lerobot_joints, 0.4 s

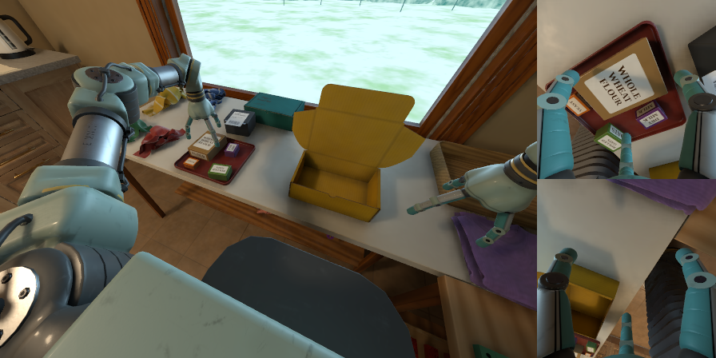R joints 97 57 -85 113 -122 111 29, 470 -274 149, 12 7 -99, -98 14 -11, 142, tips 0 -82 147, 71 41 147, -70 41 147. L joints 103 48 -121 49 -98 96 -31, 580 509 82, 0 -1 -100, 100 1 0, 142, tips 0 80 146, 69 -40 147, -68 -40 147. Torso joints 258. Base. Head 23 49. Camera 98 31 521, 61 26 -75, 39 -92 0
{"right_j1.pos": 96.8, "right_j2.pos": 56.8, "right_j3.pos": -85.3, "right_j4.pos": 113.3, "right_j5.pos": -121.9, "right_j6.pos": 110.6, "right_j7.pos": 29.1, "right_grip.pos": 100, "right_thumb_x.pos": 0.0, "right_thumb_y.pos": -82.0, "right_thumb_z.pos": 146.9, "right_index_x.pos": 70.8, "right_index_y.pos": 40.9, "right_index_z.pos": 146.5, "right_middle_x.pos": -70.3, "right_middle_y.pos": 40.8, "right_middle_z.pos": 147.0, "left_j1.pos": 102.9, "left_j2.pos": 47.7, "left_j3.pos": -120.7, "left_j4.pos": 49.0, "left_j5.pos": -97.9, "left_j6.pos": 96.2, "left_j7.pos": -31.4, "left_grip.pos": 100, "left_thumb_x.pos": 0.0, "left_thumb_y.pos": 79.6, "left_thumb_z.pos": 146.4, "left_index_x.pos": 68.5, "left_index_y.pos": -39.6, "left_index_z.pos": 147.1, "left_middle_x.pos": -68.0, "left_middle_y.pos": -39.7, "left_middle_z.pos": 147.0, "t1.pos": 258.2, "forward.pos": 0.0, "left.pos": 0.0, "turn_left.pos": 0.0, "pan.pos": 23.0, "tilt.pos": 48.6}

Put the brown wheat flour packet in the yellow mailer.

{"right_j1.pos": 96.8, "right_j2.pos": 56.9, "right_j3.pos": -85.3, "right_j4.pos": 113.3, "right_j5.pos": -121.8, "right_j6.pos": 110.6, "right_j7.pos": 29.1, "right_grip.pos": 100, "right_thumb_x.pos": 0.0, "right_thumb_y.pos": -81.9, "right_thumb_z.pos": 147.0, "right_index_x.pos": 71.2, "right_index_y.pos": 41.0, "right_index_z.pos": 146.3, "right_middle_x.pos": -70.6, "right_middle_y.pos": 41.1, "right_middle_z.pos": 146.9, "left_j1.pos": 100.2, "left_j2.pos": 46.2, "left_j3.pos": -120.2, "left_j4.pos": 43.7, "left_j5.pos": -96.9, "left_j6.pos": 95.1, "left_j7.pos": -34.9, "left_grip.pos": 100, "left_thumb_x.pos": 0.0, "left_thumb_y.pos": 79.7, "left_thumb_z.pos": 146.6, "left_index_x.pos": 68.8, "left_index_y.pos": -39.9, "left_index_z.pos": 146.9, "left_middle_x.pos": -68.4, "left_middle_y.pos": -40.0, "left_middle_z.pos": 146.9, "t1.pos": 258.2, "forward.pos": 0.0, "left.pos": 0.2, "turn_left.pos": 0.0, "pan.pos": 22.9, "tilt.pos": 48.6}
